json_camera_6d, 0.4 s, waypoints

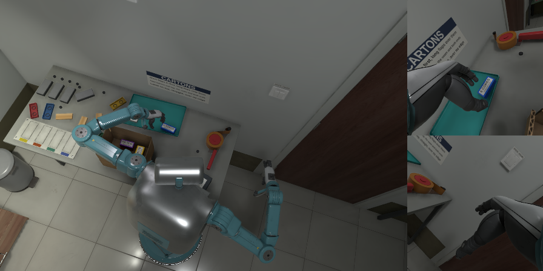R 335 206 1656, -4 7 100, 13 -99 7, 96, tips 15 -12 123, 21 106 124, 4 106 126. L -271 -68 1761, -1 54 84, -77 54 -35, 52, tips 15 -13 125, 22 -81 126, 4 -80 126. Base. Camera 1758, 8 -40 -91
{"right": {"position": [0.335, 0.206, 1.656], "rotation": [-0.991, -0.130, -0.032, 0.128, -0.989, 0.073], "gripper": 0.096, "thumb": [0.015, -0.012, 0.123], "index": [0.021, 0.106, 0.124], "middle": [0.004, 0.106, 0.126]}, "left": {"position": [-0.271, -0.068, 1.761], "rotation": [0.643, 0.649, -0.407, -0.766, 0.539, -0.350], "gripper": 0.052, "thumb": [0.015, -0.013, 0.125], "index": [0.022, -0.081, 0.126], "middle": [0.004, -0.080, 0.126]}, "base": [0.000, 0.000, 0.000]}

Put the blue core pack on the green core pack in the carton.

{"right": {"position": [0.335, 0.206, 1.656], "rotation": [-0.991, -0.130, -0.032, 0.128, -0.989, 0.073], "gripper": 0.096, "thumb": [0.015, -0.013, 0.124], "index": [0.021, 0.105, 0.124], "middle": [0.004, 0.106, 0.125]}, "left": {"position": [-0.219, -0.063, 1.865], "rotation": [0.920, 0.271, -0.282, -0.384, 0.762, -0.522], "gripper": 0.052, "thumb": [0.015, -0.013, 0.125], "index": [0.021, -0.080, 0.126], "middle": [0.004, -0.081, 0.126]}, "base": [0.000, 0.000, 0.000]}
